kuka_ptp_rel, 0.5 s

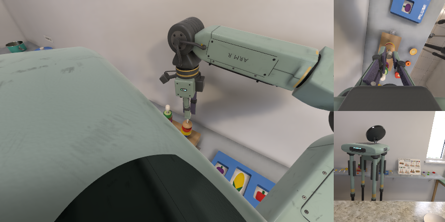R joints 5 114 -76 112 -64 100 -14, 469 328 185, 7 -10 -99, -82 -58 0, 16. Torso joints 618. Base. Camera 202 68 551, 40 59 -70, 83 -56 0

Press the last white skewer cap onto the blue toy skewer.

PTP_REL {A1 -0.06, A2 -0.60, A3 -0.93, A4 0.79, A5 -0.83, A6 -0.84, A7 0.38}
GRIP(0.0)
